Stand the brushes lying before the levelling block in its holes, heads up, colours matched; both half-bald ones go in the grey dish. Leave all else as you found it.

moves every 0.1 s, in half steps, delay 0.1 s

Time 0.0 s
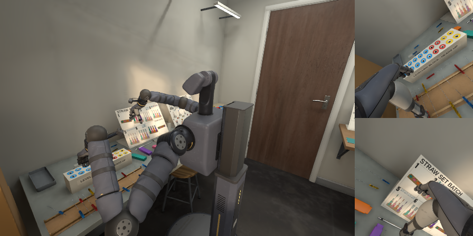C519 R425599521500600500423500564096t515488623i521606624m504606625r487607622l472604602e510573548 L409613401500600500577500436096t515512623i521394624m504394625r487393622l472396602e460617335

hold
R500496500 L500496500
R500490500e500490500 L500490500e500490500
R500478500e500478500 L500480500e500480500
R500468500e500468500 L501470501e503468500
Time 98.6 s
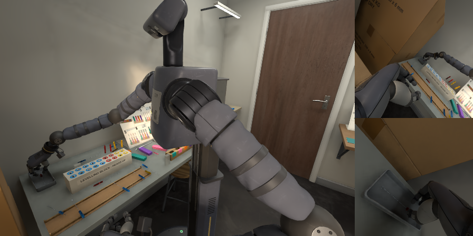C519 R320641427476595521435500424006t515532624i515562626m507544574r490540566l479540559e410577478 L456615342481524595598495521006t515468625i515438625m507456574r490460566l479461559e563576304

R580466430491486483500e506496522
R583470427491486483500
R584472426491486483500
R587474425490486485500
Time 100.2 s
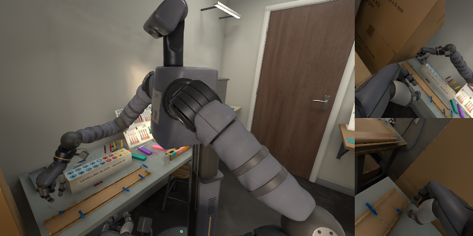C519 R381627373497600502456500410006t515532624i515562626m507544574r490540566l479540559e417588470 L456615342481524595598495521006t515468625i515438625m507456574r490460566l479461559e563576304

hold
R501528501
R501556501500502500500
R501568501500504500500
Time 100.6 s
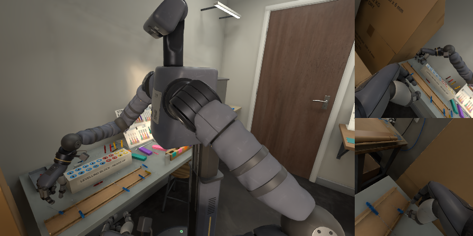C519 R382633374497600502455501411006t515532624i515562626m507544574r490540566l479540559e419589470 L456615342481524595598495521006t515468625i515438625m507456574r490460566l479461559e563576304

R499562501499504501500
R500554503
R500542503
R500528500
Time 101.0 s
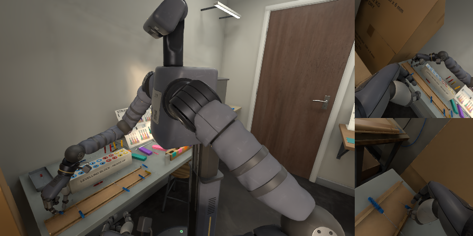C519 R381644374497600502453500411006t515532624i515562626m507544574r490540566l479540559e422592469 L456615342481524595598495521006t515468625i515438625m507456574r490460566l479461559e563576304

R500516500
R500508500
hold
hold
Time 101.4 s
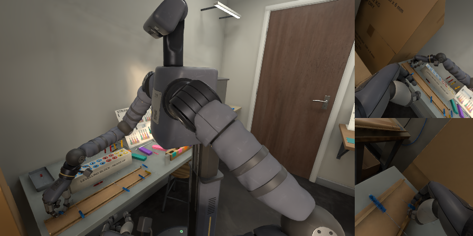C519 R381647374497600502453500411006t514532624i515562626m507544574r490540566l479540559e423593469 L456615342481524595598495521006t515468625i515438625m507456574r490460566l479461559e563576304

Rt501505500i501494500
hold
Rt501505500
Rt500503499i500495498m500500499
Ri500496499r500500499l500500499
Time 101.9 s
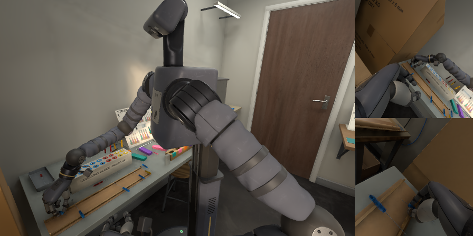C519 R381646374497600502453500411000t515535625i516557626m507544574r490540566l479540559e423593469 L456615342481524595598495521006t515468625i515438625m507456574r490460566l479461559e563576304

Rt500503499m500500498r500500498
Rm500500498
Rl501500499
hold
